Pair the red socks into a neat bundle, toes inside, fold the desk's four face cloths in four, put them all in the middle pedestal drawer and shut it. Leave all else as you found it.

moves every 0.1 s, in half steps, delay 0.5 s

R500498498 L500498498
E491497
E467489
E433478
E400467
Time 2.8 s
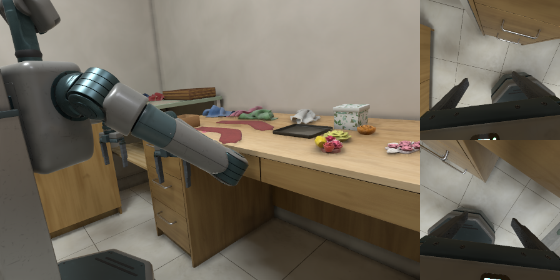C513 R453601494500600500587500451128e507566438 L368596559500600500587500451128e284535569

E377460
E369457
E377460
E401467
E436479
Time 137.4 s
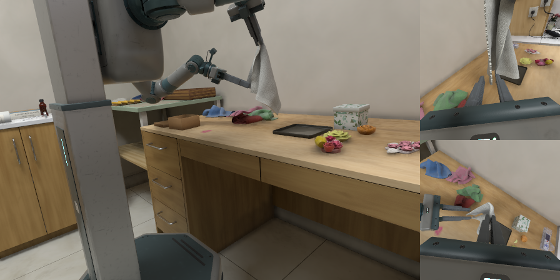C513 R552468521539581544587484453005e580434431 L543509539588543480477500403032e418509598

hold
L498498499500500500494
hold
L497498500500500500494
hold
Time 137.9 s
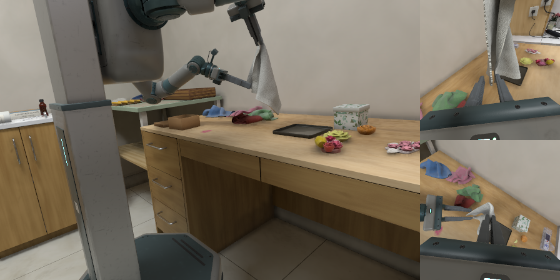C513 R552468521539581544587484453005e580434431 L544510539588543480477500403032e418509597

L498498499501500498495
L498498499
L498498499500500500497
hold
hold
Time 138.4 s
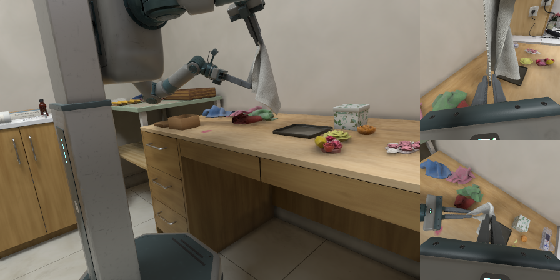C513 R552468521539581544587484453005e580434431 L544510539588543480477500403014e418509597

hold
L498498499500500500497
hold
hold
L498498499498500499504
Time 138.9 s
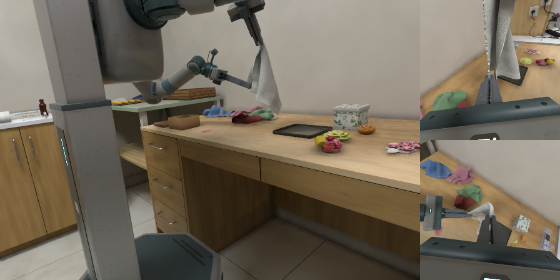C513 R552468521539581544587484453005e580434431 L544510539588543480477500403003e418509597

hold
hold
L498498499501500498500
hold
hold
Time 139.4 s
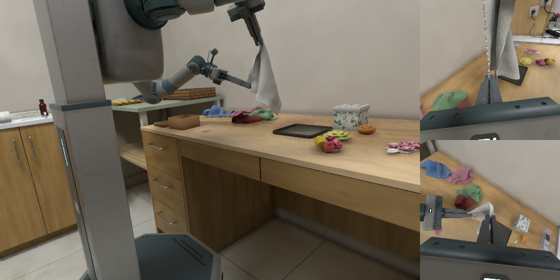C513 R552468521539581544587484453005e580434431 L544510539588543480477500403003e418509597

hold
R493502486503490500500 L483496499506504508500
R490508474503480500500 L470492499511510515500
R490512466503472500500 L460490498518514520500
R489514463502468501500 L457488496518516522500
R488516464502468501500 L457488496518516522500
R487516466502468501500 L457486496518514522500
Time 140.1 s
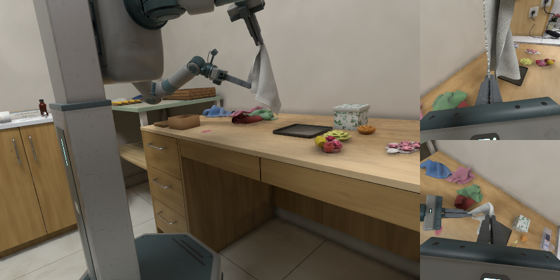C513 R552468521539581544587484453005e580434430 L544510539588542480477500403003e418509598

R484518466503468500500 L457486496519514521500
R484518466503466500500 L458484494519516521500
R484520466502466501500 L458484494518516522500
R485520467502466501500 L459482493518516522500
R484520469502468501500 L459482493518514522500
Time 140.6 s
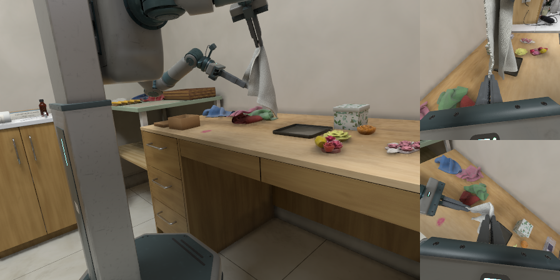C513 R550471514529580552594485471005e581439414 L536508538580556477468508406003e421496606

R484520472503468500500 L459482493519514521500
R483522470503468500500 L461480491519514521500
R482524472503466500500 L461480491518516522500
R482524472503466500500 L460478488518516522500
R480524474503468500500 L460478488518516522500
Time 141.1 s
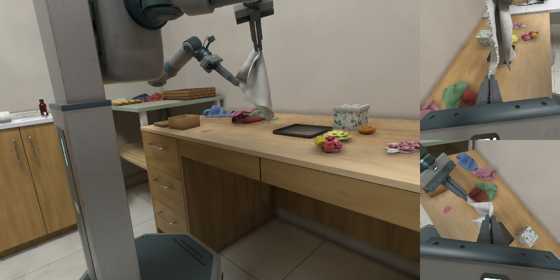C513 R547475507515580559599485494005e578445397 L527505537567571478456514411003e427483610

R482524475502468501500 L462478487518514522500
R479526475500468500500 L463478488518514522500
R478526477500468500500 L465476486519514521500
R477526478503468500500 L465476486519516521500
R477526478503468500500 L464476484518516522500
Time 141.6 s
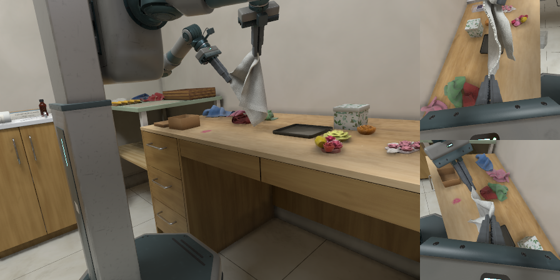C513 R544480501501578562597485517005e574449383 L519501536553583482445518419003e435471611

R478528479503468500500 L466476485518516522500
R477528481500466500500 L467476483518514522500
R476526483500468500500 L470476483518514520500
R482518488500478500500 L477482487513510516500
hold
